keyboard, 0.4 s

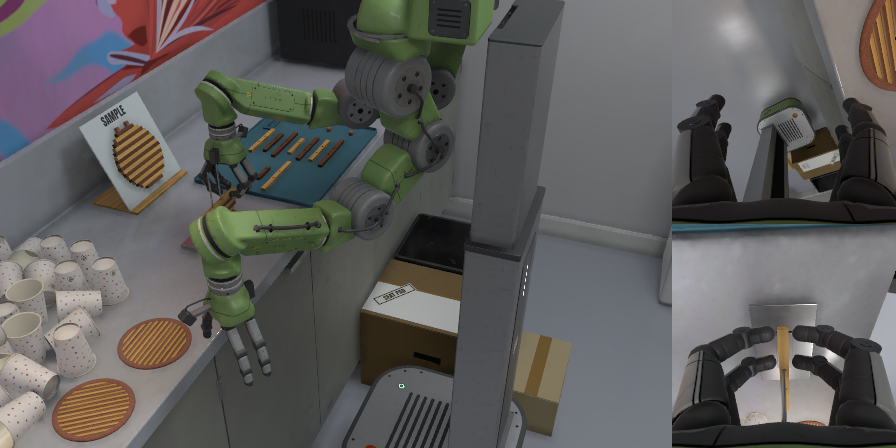R -270 858 1406, 0 100 0, 91 0 -41, 17, tips 18 -16 130, 18 16 130, -18 17 131, -18 -17 131. L -206 897 929, 0 100 0, -60 0 80, 126, tips 18 74 147, 18 -74 147, -18 -74 147, -18 74 147. Base. Camera 940, -2 56 83, 100 3 0

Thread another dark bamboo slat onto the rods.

R> d33 r9 w58
